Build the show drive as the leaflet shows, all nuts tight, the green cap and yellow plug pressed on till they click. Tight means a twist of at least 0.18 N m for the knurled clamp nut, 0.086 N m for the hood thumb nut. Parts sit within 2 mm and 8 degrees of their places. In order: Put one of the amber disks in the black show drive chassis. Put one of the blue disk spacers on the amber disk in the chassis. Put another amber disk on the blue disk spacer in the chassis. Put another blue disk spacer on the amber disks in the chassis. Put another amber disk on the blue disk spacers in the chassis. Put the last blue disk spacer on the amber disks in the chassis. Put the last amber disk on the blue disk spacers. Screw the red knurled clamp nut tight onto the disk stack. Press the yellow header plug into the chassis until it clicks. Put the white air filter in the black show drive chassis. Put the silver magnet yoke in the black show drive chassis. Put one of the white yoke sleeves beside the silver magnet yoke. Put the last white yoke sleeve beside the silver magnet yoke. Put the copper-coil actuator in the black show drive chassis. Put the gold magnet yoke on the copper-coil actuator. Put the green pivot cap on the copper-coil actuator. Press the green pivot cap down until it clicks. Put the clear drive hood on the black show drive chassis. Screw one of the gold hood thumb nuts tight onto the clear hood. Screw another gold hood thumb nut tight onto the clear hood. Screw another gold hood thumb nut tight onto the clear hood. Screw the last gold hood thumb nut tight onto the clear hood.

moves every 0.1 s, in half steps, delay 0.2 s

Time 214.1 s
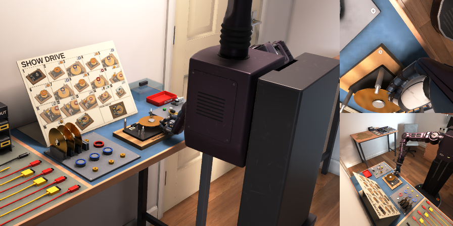C525 R501680611415521548507595471000t511534603i520540604m507544605r491536547l482535543e586606586

R498500500
hold
hold
hold
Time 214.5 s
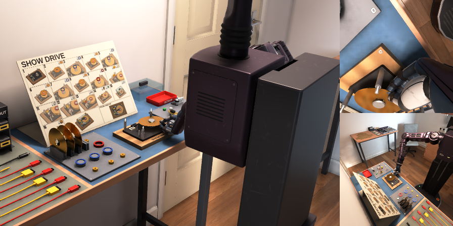C525 R501680611415521548507595471000t512535603i520541604m507544605r491536547l482535543e586606586

Rt504513495i497493497m498493496
Rt500500501i500499500m500499500
Rt500498500i500502500m500502500
Rt500497500i501504500m501504500
Rt501495500i501508500m500508500r500500501l500500501
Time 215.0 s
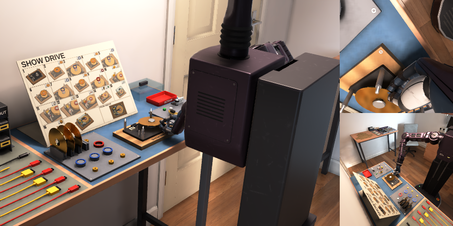C525 R501680611415521548507595471000t512533604i520542605m506544605r491536547l482535543e586606586

Rt501494500i500508500r500498505l500499504
Rt501497501m499504500r500499504
Rr501498504l500499502
R502498496i499501501r500500504l501499503
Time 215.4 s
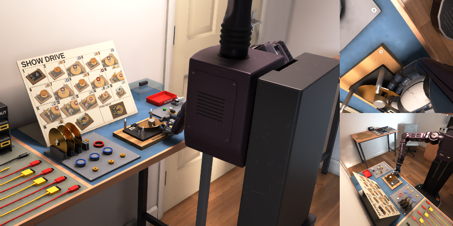C525 R501680611415521548507595471010t512527604i521550605m506550605r491534550l481534545e586606586

R504494494m499503501r500500504
R512492490
R518494488m499500500l500500502
R522490486m500499500
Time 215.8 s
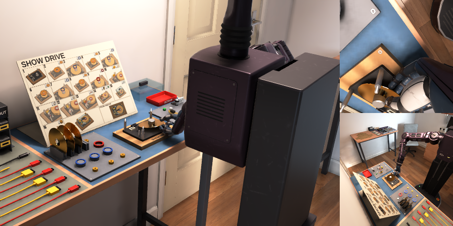C525 R501679611415521548507595471012t513527605i520552605m505552605r492534554l482533548e586606586

R520478486
R516464488
R512454490
R508460492
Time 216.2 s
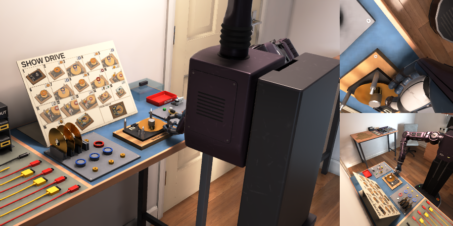C525 R505677609415521548507595471012t513527605i520551605m505552606r491534555l482533550e590603585

hold
hold
hold
hold
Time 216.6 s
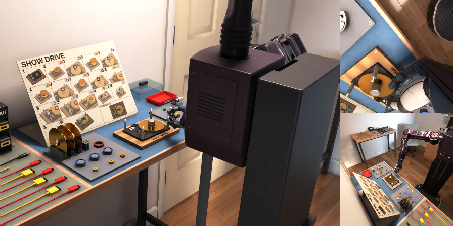C525 R507670607415521548507595471012t513527605i520551605m505552606r491534555l482533550e594599583

hold
Rt500499500i500502500m500499499
Rt500491501i500511502m500494495
Rt500478502i498525502m499485480
Rt500468500i495531499m500486467
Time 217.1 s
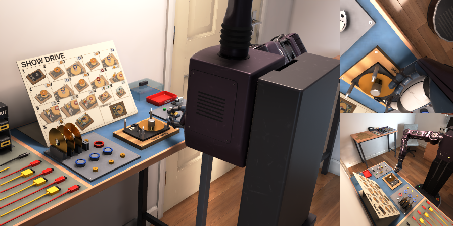C525 R507670607415521548507595471013t513527605i520553606m505551605r491534555l482533550e594599583

Rt500471497i495526496m500492468
Ri495514496m501499478
hold
hold
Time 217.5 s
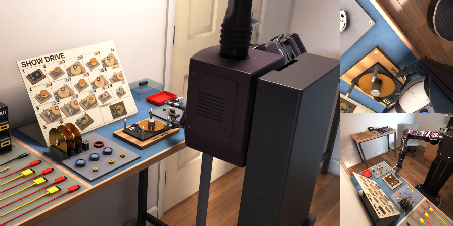C525 R507670607415521548507595471057t512492604i514587604m505536567r491534555l482533550e594599583

hold
Rm500500499
hold
R486498490490510500500t500509500i499490499
R466500476474528498500t501512497i500483490
R446500464458542496500t500513492i500484487
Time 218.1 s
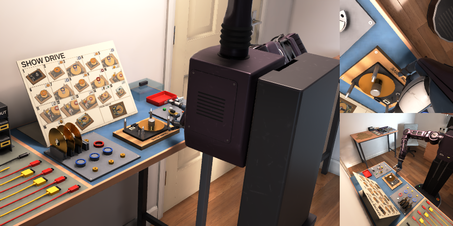C525 R507670607415521548507595471060t512489603i513589604m505536563r491534555l482533550e594599583

R434502458450550494500t500513487i501489489
R430500454446554494500t500510490i500497496e426524528
R430500454446556494500t499504494i500497499e422522526
R434500458446554494500t500503498i500499500
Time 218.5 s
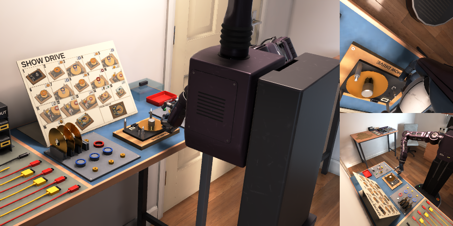C525 R497671601433540562496582443032t513508594i513568592m505536562r491534555l482533550e582605588

R434502458446554496500
R432500460446554496500
R432500460446556494500
R432502460446554494500
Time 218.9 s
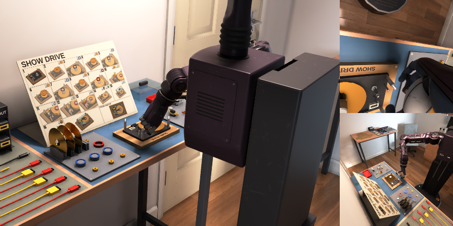C525 R485672593459566563473557423027t513512591i513567592m505536562r491534555l482533550e567609591

R434502462448554496500
R434502462446554496500
R436502464446554496500
R436502464446554496500
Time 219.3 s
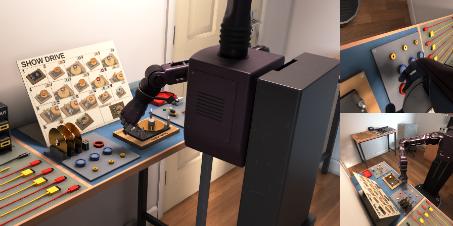C525 R473673586481586548448532421027t513512591i513567592m505536562r491534555l482533550e556613591

R436504464446556496500
R446510468454548496500
R462520478468532498500
R478520486482518498500
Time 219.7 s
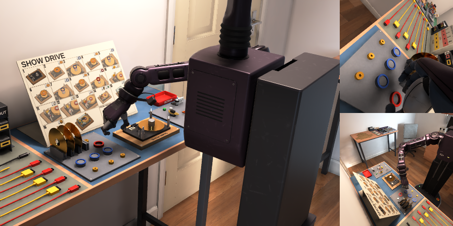C525 R461674577497599515421507440027t513512591i513567592m505536562r491534555l482533550e544618589

R492512492
hold
R502500498
hold
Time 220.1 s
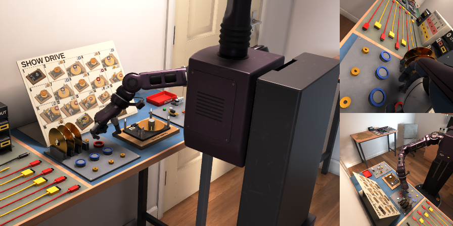C525 R455678574500600499412500453027t513512591i513567592m505536562r491534555l482533550e540622587

hold
hold
R504518492
R508536486
R510540486
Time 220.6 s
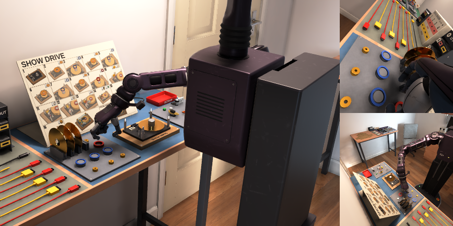C525 R455678574500600500412500453027t513512591i513567592m505536562r491534555l482533550e540622587

R506530492
R502526494
R500524496e498504496
hold
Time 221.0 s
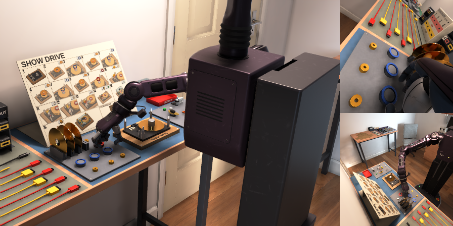C525 R457685572500600500412500453027t513512591i513567592m505536562r491534555l482533550e541625585

R500504498
hold
hold
hold
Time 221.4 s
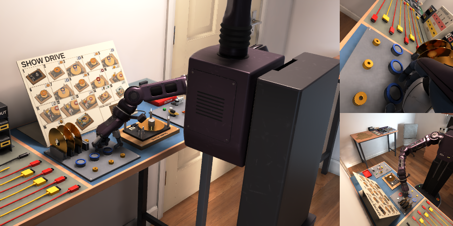C525 R457688572500600500412500453027t513512591i513567592m505536562r491534555l482533550e540626585

Rt501505500i501495500
hold
Ri501495500
Ri500495500
Ri500495500
Rt499498500i500495500
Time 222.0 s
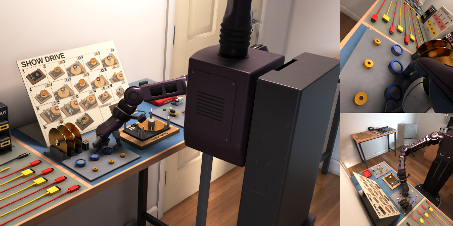C525 R457688572500600500412500453020t514517591i514562592m505536562r491534555l482533550e540626585

Rt499496500i501495500
Rt500502499i501498499
Rt500504499i500498498m500500498r500500498l501500498
Ri500498498m500500497
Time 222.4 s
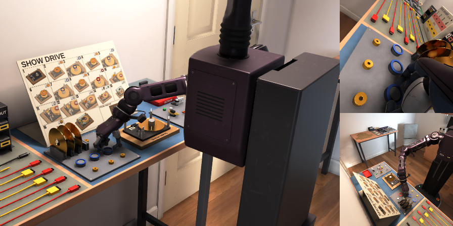C525 R457688572500600500412500453019t513515591i514558592m505536562r491534555l482533550e540626585

Ri500496499r500500498
Rm500500497r500500498l500500498
Ri501496499r500500498
Rm500500498r500500498
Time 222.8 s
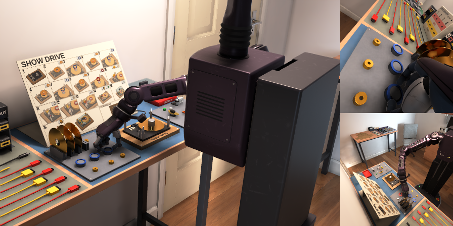C525 R457688572500600500412500453017t514518591i514559592m505536560r492534553l482533548e540626585

hold
Rm500501499r500501499l500501499
hold
R500498498
R500492498
R500486498
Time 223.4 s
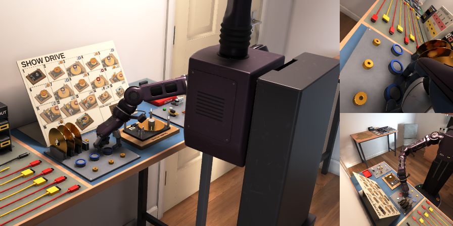C525 R457688572500600500412500453017t514518591i514558592m505537557r492535551l482534546e540626585

R500482498
R500482498
R500488498
hold
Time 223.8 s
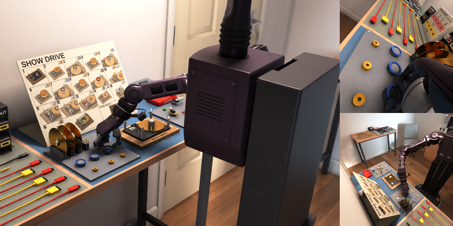C525 R457686572500600500412500452017t514518591i515558592m505537557r492535551l482534546e540625585

hold
hold
R500482498
R502462500
R508444510500502500500
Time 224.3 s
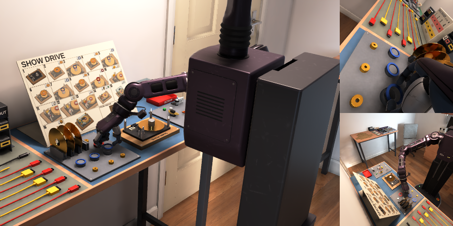C525 R457684572500600500412500453017t514518591i515558592m505537557r492535551l482534546e540624586

R520440524
R540458550500504500500
R556482570498504500500
R564496580498504498500
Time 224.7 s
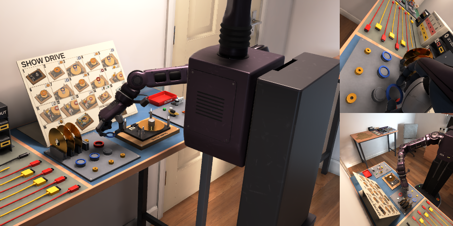C525 R460674576500600500412500453017t514518591i515558592m505537557r492535551l482534546e543620588

R564500582498504498500
R562500582498504498500
R564500582498506498500e538486504
R564500582e534486502
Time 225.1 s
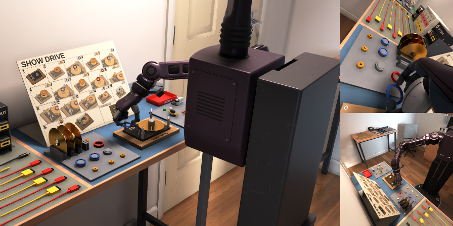C525 R472673592501600498410500456017t514518591i515558592m505537557r492535551l482534546e554617590

R564498582500504498500e524488502
R558500574500504498500
R550504564500504498500
R532518540
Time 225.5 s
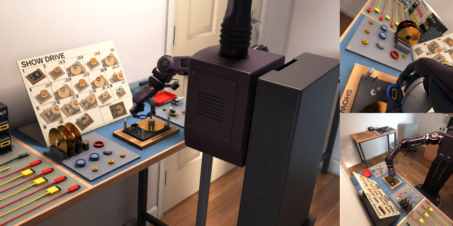C525 R486673611502600497409500459017t514518591i515558592m505537557r492535551l482534546e561614591

R514528518500502500500
R504524502
hold
hold
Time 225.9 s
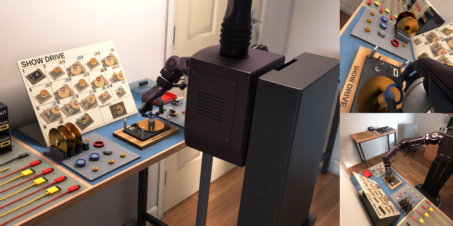C525 R491677617502600496408500461017t514518591i515558592m505537557r492535551l482534546e560616590

hold
hold
R500504498
R500512500
R500514498
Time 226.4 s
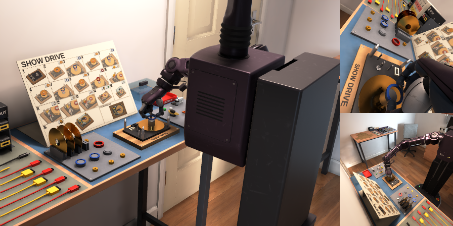C525 R491678617502600497408500461017t514518591i515558592m505537557r492535551l482534546e560617590

R498512498
hold
hold
hold
